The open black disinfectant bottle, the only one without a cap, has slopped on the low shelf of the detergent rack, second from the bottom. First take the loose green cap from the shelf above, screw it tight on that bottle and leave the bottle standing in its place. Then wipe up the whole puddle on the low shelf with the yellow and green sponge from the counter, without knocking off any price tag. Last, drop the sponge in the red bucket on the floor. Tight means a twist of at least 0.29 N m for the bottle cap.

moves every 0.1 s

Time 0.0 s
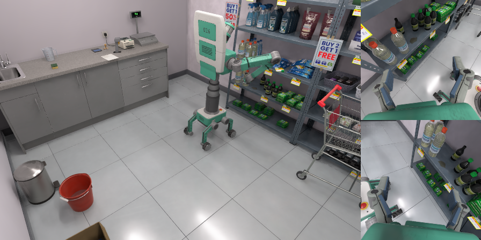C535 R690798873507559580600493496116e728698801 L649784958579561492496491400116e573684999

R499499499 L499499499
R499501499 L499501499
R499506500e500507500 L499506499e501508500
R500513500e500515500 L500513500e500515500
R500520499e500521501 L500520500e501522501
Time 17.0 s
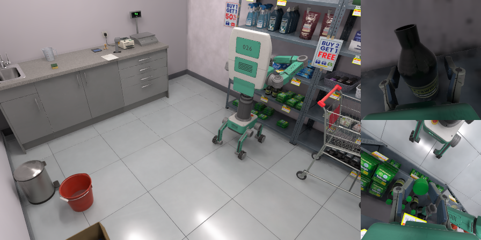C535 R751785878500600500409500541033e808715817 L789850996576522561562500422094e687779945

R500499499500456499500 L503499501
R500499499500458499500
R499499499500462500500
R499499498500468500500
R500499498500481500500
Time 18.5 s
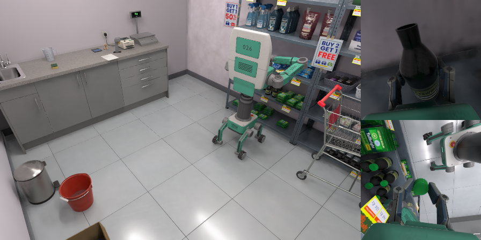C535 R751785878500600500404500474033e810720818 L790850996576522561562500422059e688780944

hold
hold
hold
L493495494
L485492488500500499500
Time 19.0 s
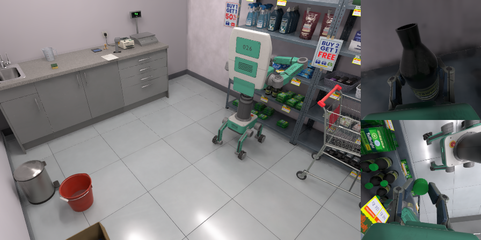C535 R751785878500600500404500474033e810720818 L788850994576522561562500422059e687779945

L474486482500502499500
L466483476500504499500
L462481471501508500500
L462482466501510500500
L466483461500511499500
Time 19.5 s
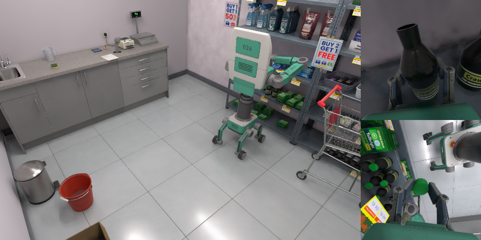C535 R751785878500600500404500474033e810720818 L770842979583522551553500415059e671767958

L471485456500511499500e478486511
L479487452501510499500
L485488448501509500500
L490489446501507500500
L493489446500507500500
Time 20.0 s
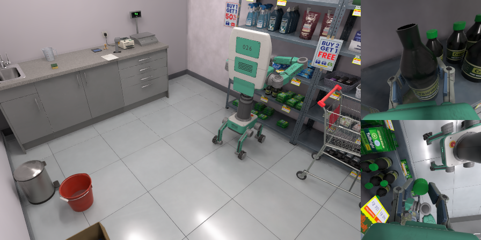C535 R751785878500600500404500474033e810720818 L760837953590522538539500408059e664762962

L495490445500507499500
L496490445500507499500
L496491444500507500500
R499499500 L494491445500508500500
R496502505 L492491445501509500500
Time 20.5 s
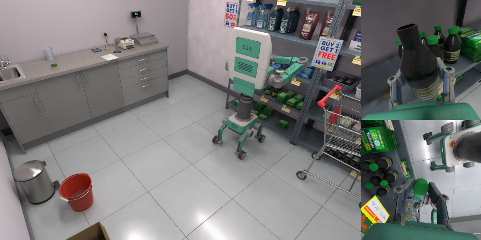C535 R751786878500600500404500474033e810720818 L757834924594522525526500403059e668763960

R493506512 L489491447501511500500e513501495
R491509517 L486490447500513500500e511499496
R490510520 L483490448500515499500e508499497
R489510521 L483490450500516499500
R489510520 L485490454500516500500
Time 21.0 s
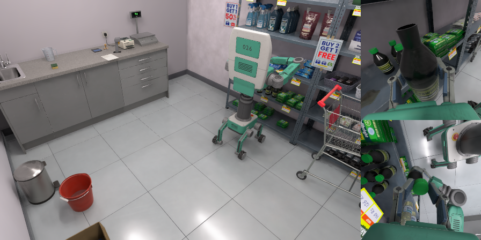C535 R746791889500600500404500474033e804723827 L749829897598521501501500400059e674764958

R490509518 L490491464500513500500
R492507515 L494492474500510500500
R495503508 L498495487
L500497495
hold
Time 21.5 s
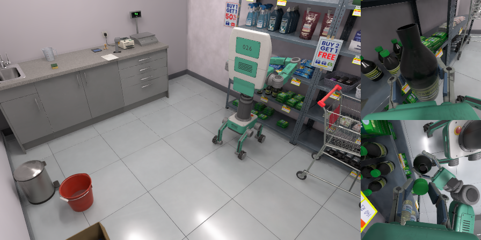C535 R743794894500600500404500474033e800726833 L747827888597521490489500401059e676763957

L500499499
hold
hold
R501503494
R503508488
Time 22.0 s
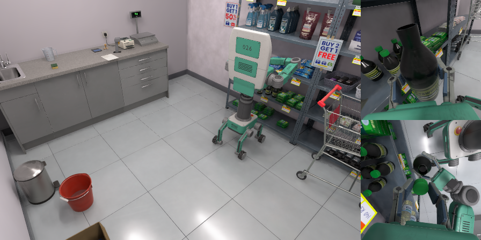C535 R743795893500600500404500474033e800726833 L747828888597521490490500401059e676763957

R504513484
R503514484
R501514490
R501511495
R501506498
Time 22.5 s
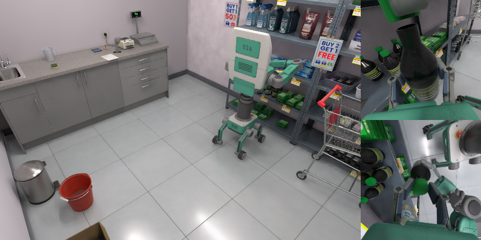C535 R744803888500600500404500474033e804729830 L747828888597522490490500401059e676763957

hold
hold
hold
hold
R499498499
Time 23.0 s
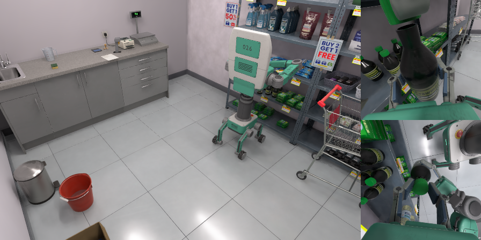C535 R744803888500600500404500474033e804729830 L747828888597522490490500401059e676763957

hold
hold
hold
R500500499
R500502499
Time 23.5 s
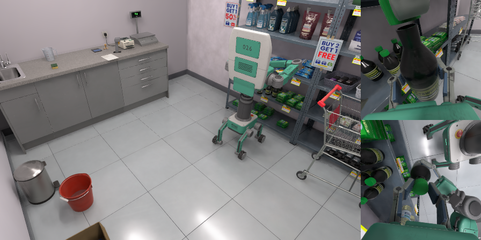C535 R744803888500600500404500474033e803729831 L747828888597522490490500401059e676763957

R500504499500500501500
R500504499
R500504499
R500505499
R500505499
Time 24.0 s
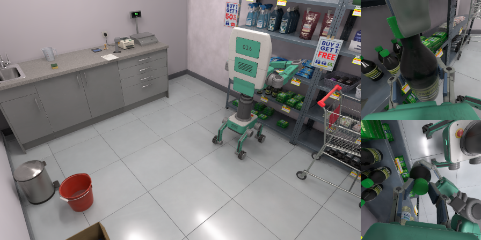C535 R744806888499600500404499474033e804731831 L747828888597522490490500401059e676763957

R500504499
R500504499
R500504499
R500503498
R500498498 L500497499
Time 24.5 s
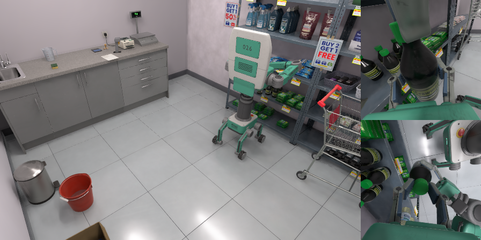C535 R744807888499600500404500474033e804732831 L747828888597522490490500401059e676763957

hold
hold
hold
hold
hold
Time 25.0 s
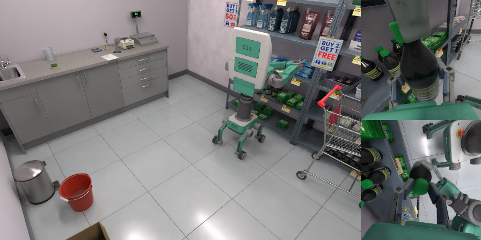C535 R744807888500600500404500474033e804732831 L747828888597522490489500401059e676763957

R500499498499513500500
R500499498499529500500
R499499498500543500500
R499499499500551500500
R499499499499555500500
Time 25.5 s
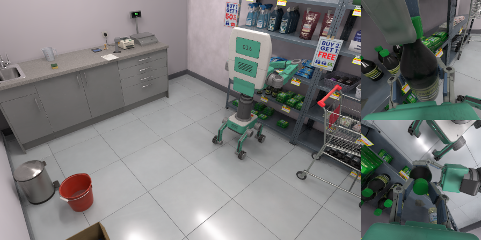C535 R744807888499600500408500539033e803730831 L747828888597522490489500401059e676763957

R499499499499556500500
R499499499500555500500
R499499499500555499500
R500499499499556500500
R500499499499556500500
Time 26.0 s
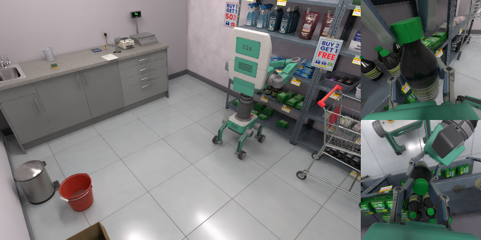C535 R743808889499600500486500599033e801725832 L747828888597522490490500401059e676763957

R500499499499556500500
R500499499499556500500
R500499499499556500500e496493501
R501499499499555500500
R501499499499556500500
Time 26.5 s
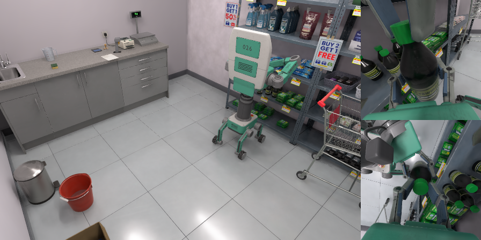C535 R744808889499600500577500564033e798720833 L747828888597522490490500401059e676763957

R500499499499556500500
R500499498499555500500
R501499498499555500500
R501499498500556500500
R501499498500556500500
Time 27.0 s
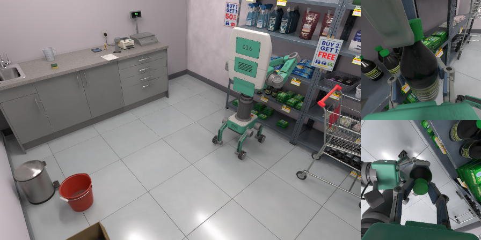C535 R744808889500600500594500467033e793713833 L747828888597522490490500401059e676763957

R500499498500556500500
R500499498500554500500
R500499498500547500500
R500499498500537500500
R500499498500527500500
